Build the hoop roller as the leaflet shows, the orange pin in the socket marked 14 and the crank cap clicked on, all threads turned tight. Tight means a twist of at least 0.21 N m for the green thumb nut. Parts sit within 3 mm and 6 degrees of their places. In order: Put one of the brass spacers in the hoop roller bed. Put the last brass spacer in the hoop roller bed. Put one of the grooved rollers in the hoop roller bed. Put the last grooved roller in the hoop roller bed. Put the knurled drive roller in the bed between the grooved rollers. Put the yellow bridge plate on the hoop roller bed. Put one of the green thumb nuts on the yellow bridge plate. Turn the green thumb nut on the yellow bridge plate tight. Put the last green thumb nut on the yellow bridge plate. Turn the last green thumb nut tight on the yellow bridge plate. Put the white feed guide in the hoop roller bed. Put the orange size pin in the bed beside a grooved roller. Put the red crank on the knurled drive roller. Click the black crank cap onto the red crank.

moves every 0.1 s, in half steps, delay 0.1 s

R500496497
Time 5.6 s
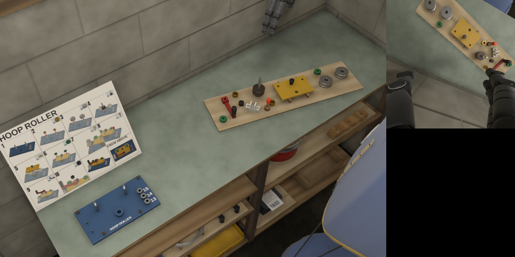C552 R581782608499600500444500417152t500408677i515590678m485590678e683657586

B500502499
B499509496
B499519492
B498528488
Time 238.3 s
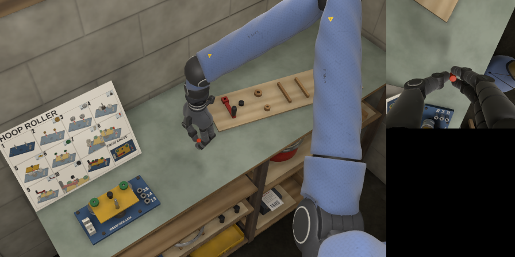C552 R498823490500600499575500434002t500487676i515510678m485513678e586668487

R406496416499492501500
R411496422499492501500e421538519
R418496426499494501500e419532512
R424496429499494501500e428544518
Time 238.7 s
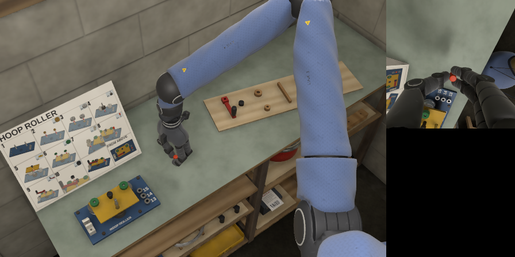C552 R479822474500600499578499438002t500487676i515510678m485513678e569676492

R432496437499494501500e436544515
R437498442499494501500e429526503
R437500442499494501500
R438502443499494501500
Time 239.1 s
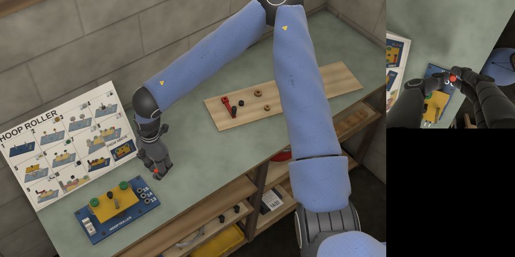C552 R463822460500600499581499441002t500487676i515510678m485513678e553681493

R449510452t500505498i500497499m500494498
R470518473500498503500t500506498
R492522489
hold
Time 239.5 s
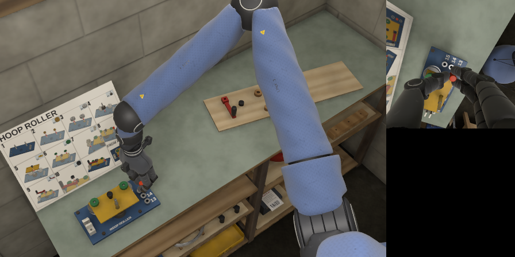C552 R453825451500600499582499443001t500487676i515510678m485513678e538681489

R504502499t500504499i500499499m500495498
R501496499
hold
hold
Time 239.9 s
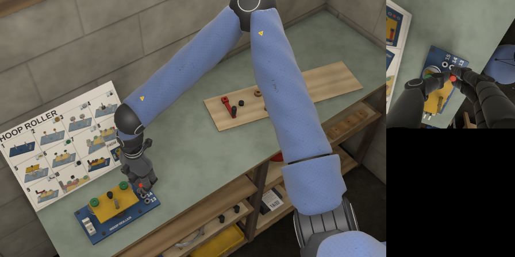C552 R453827451499600498583500444002t500487677i515510678m485513678e538682489

hold
R504496499
hold
R504496499
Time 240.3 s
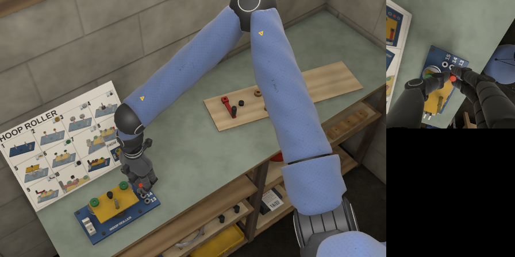C552 R453827451499600498583500444002t500487677i515510678m485513678e538682490

hold
hold
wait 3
R501504499499500501500
R501508501
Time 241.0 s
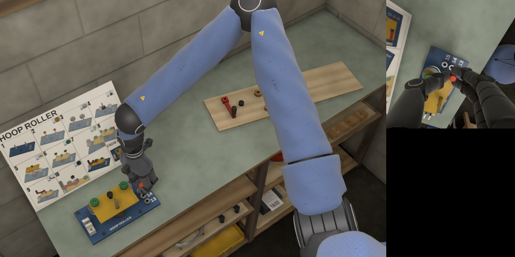C552 R453827451499600498583500444002t500487677i515510678m485513678e538682490

R501510501499500501500
R501508499499500501500
R503506497
R503506497
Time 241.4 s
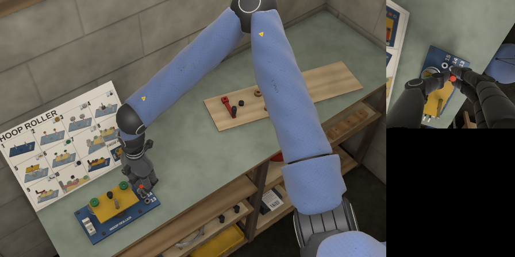C552 R453829451498600497583500444002t500487677i515510678m485513678e539684491

R501506499
R501506499
R501502499
hold
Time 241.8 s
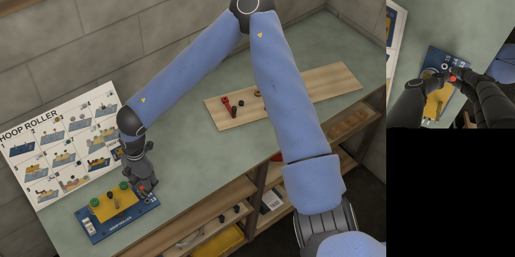C552 R453831451498600497583500444002t500487677i515510678m485513678e538686491

hold
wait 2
R501504499
R503508500
R504510499
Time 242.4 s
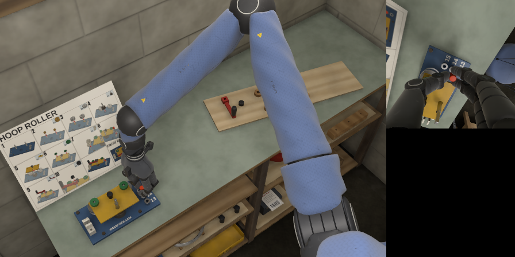C552 R453832451498600497583500444002t500487677i515510678m485513678e538686491

R503506497
hold
hold
hold
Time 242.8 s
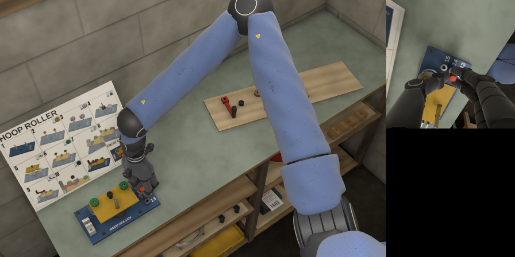C552 R453834451498600497583500444002t500487677i515510678m485513678e537687492

R501496499t500502499i500499500m500497499
Rt500499500i500499500m500499500
R501494499t500498500i500502500m500502500
R501490499t500497500i500503500m500503500
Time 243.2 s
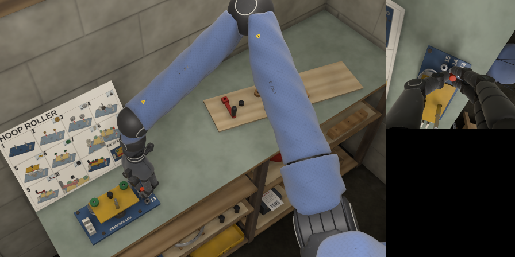C552 R453834451498600497583500444003t500486677i515510678m485514679e537687492

R503476500t500497500i500505500m500504500
R507462504500498500500t500493500i500509500m500508500e521484499
R524454521500492500500t500490499i500512500m500509499e535456487
R544454541500486500500i500509500e544424470
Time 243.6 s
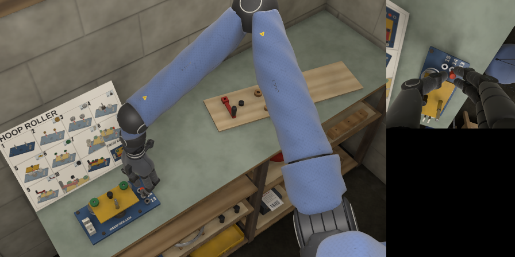C552 R454829452498600497583500445015t500480677i515517678m485520678e540685491

R556458560500482500500m500503500e554418466
R570474577501476501500e568448483
R583490589503472500500e581474499
R589498595501470499500e578482502
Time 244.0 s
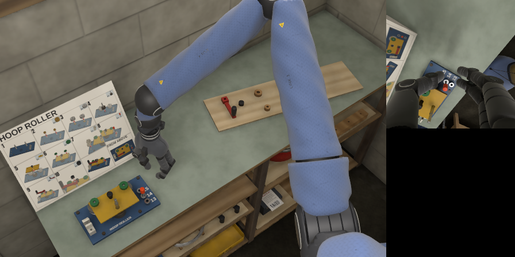C552 R466823466498600497591501458028t500474676i515524678m485525678e552670486

R592498598501470499500e572478493
R592496595503470500500e564474488
R592496595503470500500e555474485
R592496595503468500500
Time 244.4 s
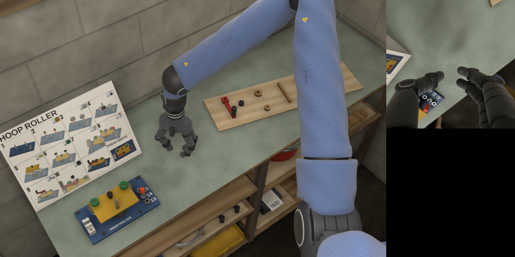C552 R485823486498600497598501479028t500474676i515524678m485525678e569665485

R592498595503468500500
R592496595504470499500
R590496597504470499500
R590496597503470500500
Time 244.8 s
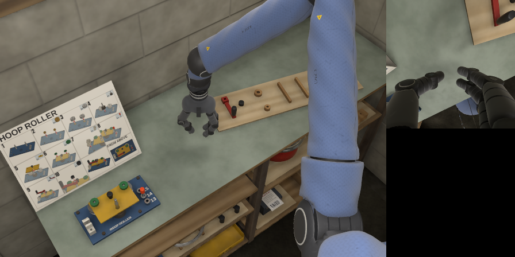C552 R504823507499600498600501501028t500474676i515524678m485524678e579659480

R593496597501470499500
R592496595503470500500
R587498591503470500500
R582502585503472500500e514516511
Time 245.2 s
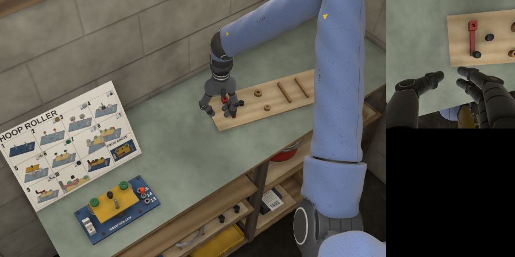C552 R524824529499600499597502526028t500474676i515524678m485524678e586656478

R568510571503478497500e510524518
R541522541501486499500e500528523
R517524514
R503514500
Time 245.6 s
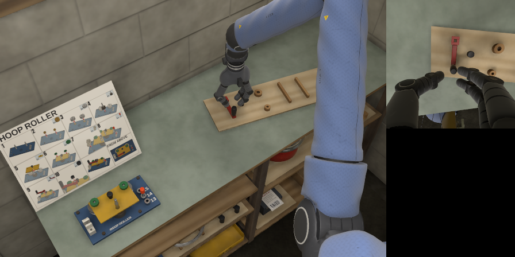C552 R534827540499600498593502537028t500474676i515524678m485524678e587659479

hold
hold
hold
R503522500
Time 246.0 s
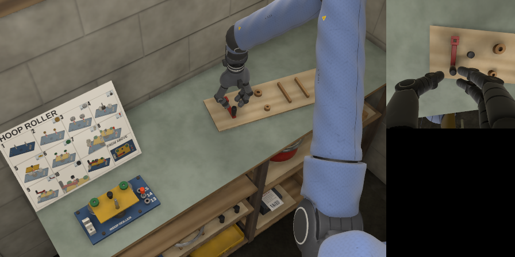C552 R534829540499600499593501537028t500474676i515524678m485524678e587660480

R504544499
R503550497
R500534497
R501516496
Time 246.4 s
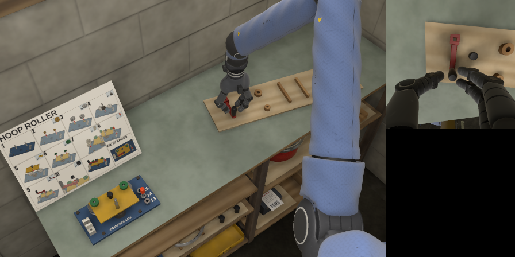C552 R534837540500600499593501537028t500474676i515524678m485524678e586664484

hold
R501496499
hold
R501498499
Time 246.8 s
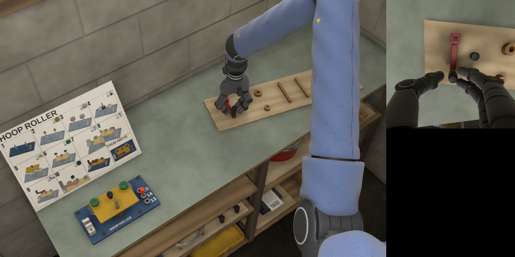C552 R534838540499600499593501537028t500474676i515524678m485524678e585666485

hold
Rt500504500i500496500m500495500
hold
Rt500504500i500496500m500495500
Rt500504500i500495500m500495500
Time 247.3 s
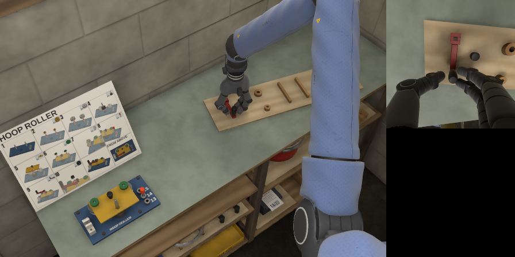C552 R534839540499600499593501537022t500477676i515522678m485521678e585666485

Rt500504500m500495500
Rt500504500i500495500m500494499
Rt500504500i500495500m500494499
Rt500499500i500495500m500499500
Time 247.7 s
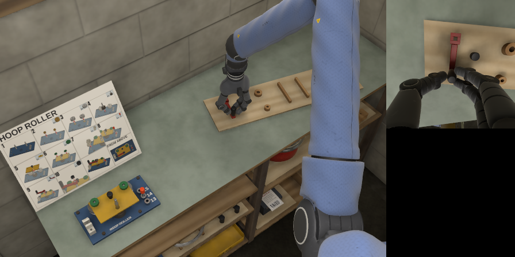C552 R534839540499600499593501537013t500481676i515517678m485516678e585666485

Rt500503499i500498499m500497499
Rt500511496i500493497m500492497
Rt500515494i500492496m500490496
Rt500513495m500490496
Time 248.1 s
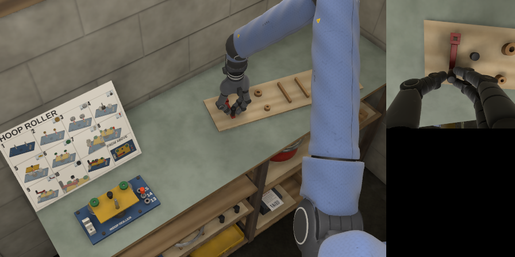C552 R534839540499600499593501537010t500482676i515515678m485515678e585666485

R500486497t500512495i500491497m500488496
R499464496
R485444482501506501500
R458432455500516500500
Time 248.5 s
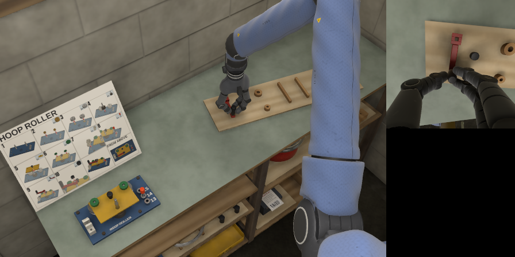C552 R534836539499600499593501537008t500483676i515514678m485514678e586664484

R431438430500522500500t500513495i500490496m500488495
R414458413499528499500t500515493i500489495m500487494
R407476406499530499500t500517493i500488495m500485494
R406482405497530500500t500518492i500487494
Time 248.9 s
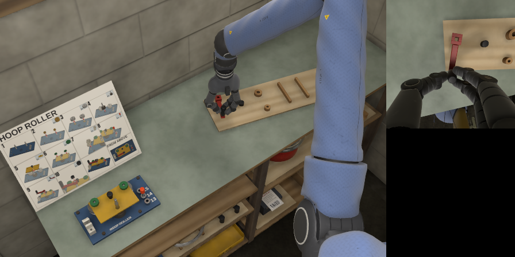C552 R521824527499600500597501522008t500483676i515514678m485514678e586658479

R403480402497530500500i500487495m500485494
R406478405497530500500
R406478405499532501500
R406478405499532501500
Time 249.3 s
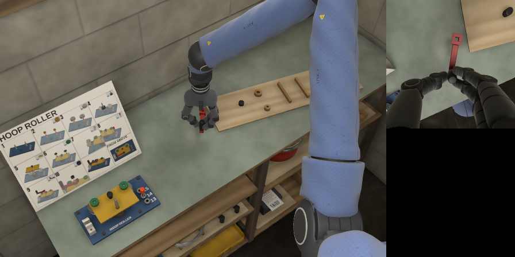C552 R501820507500600499600500500008t500484676i515513677m485514678e580659480

R406478402497530500500
R406478402497530500500
R404480403497530500500
R406478405497530500500e424524511
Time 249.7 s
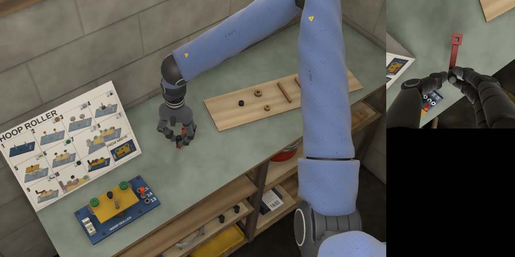C552 R479816485500600498597500475008t500484676i515513678m485514678e567665484

R407478403497530500500e418518502
R407476403500530500500
R407478403500530500500
R406478405497530500500
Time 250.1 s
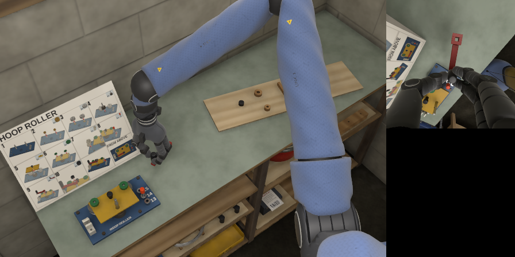C552 R461812467500600497590499457008t500484676i515513678m485514678e553666483

R406478405496530501500
R407478406497532500500e404494463
R408478405499530501500
R406476402499530501500
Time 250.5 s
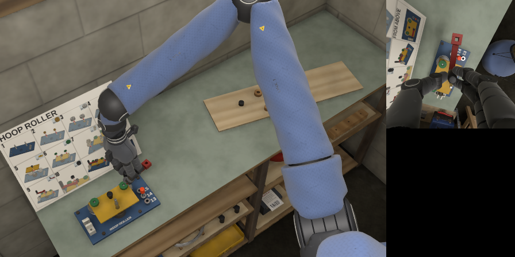C552 R441808448501600496578497437008t500484676i515513678m485514678e532665477

R410480406497530500500
R417486416497528500500e417520467
R438500438499520501500e436540490
R466516466499510501500e460540505
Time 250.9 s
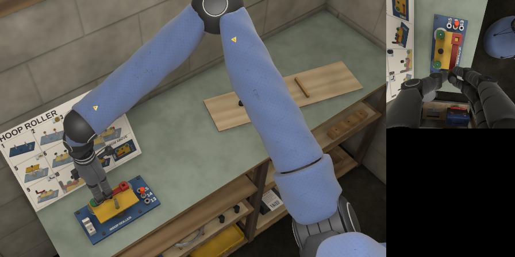C552 R422805429501600496563496422008t500484676i515513678m485514678e513664466

R492520489499504501500
R500508497
hold
hold
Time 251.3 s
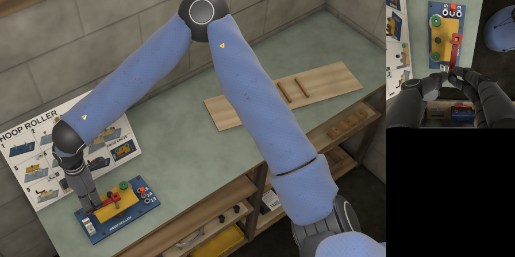C552 R417808424500600495559496419008t500484676i515513678m485514678e507669466

hold
hold
hold
hold
R501500499500496500500
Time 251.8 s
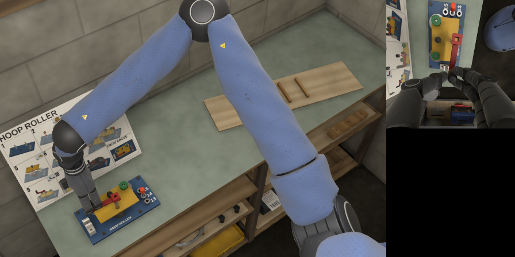C552 R417808424500600495559496419008t500484676i515513678m485514678e507669466

R501502499500492500500
R500504497500488500500
R500504497500488500500
R501504499
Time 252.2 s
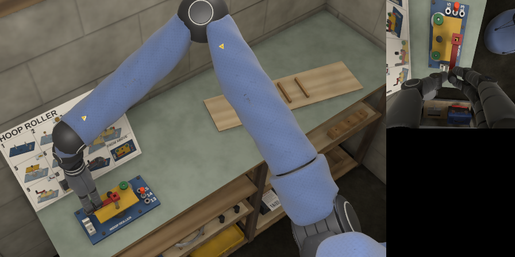C552 R417809424501600495564496423008t500484676i515513678m485514678e507669466

R501506499
R501506499
R501508499
R501508499
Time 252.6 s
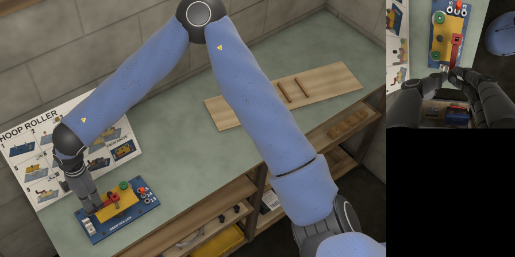C552 R417811424501600495565496424008t500484676i515513678m485514678e506670465

R503510497
hold
hold
hold
